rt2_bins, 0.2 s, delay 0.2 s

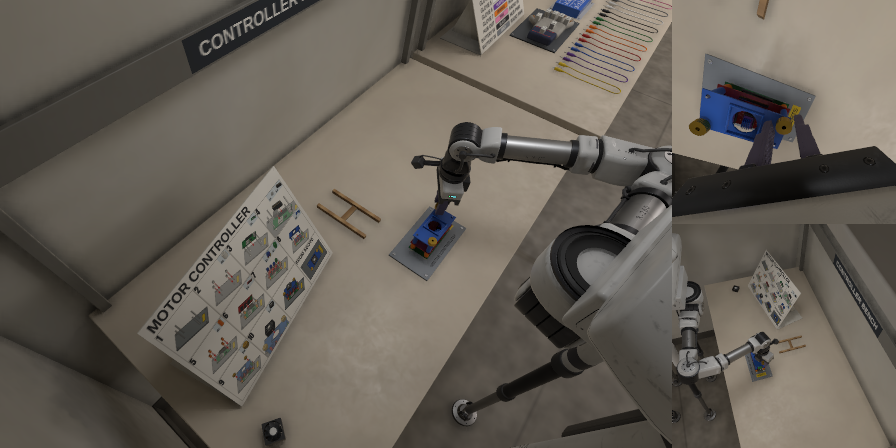R 572 -202 98, 0 -1 -100, 71 -71 1, 29. Base. Camera 291 412 900, 42 -38 -83, -64 -77 2

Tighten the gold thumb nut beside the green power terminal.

0 128 129 128 128 130 211 189 128 128 128
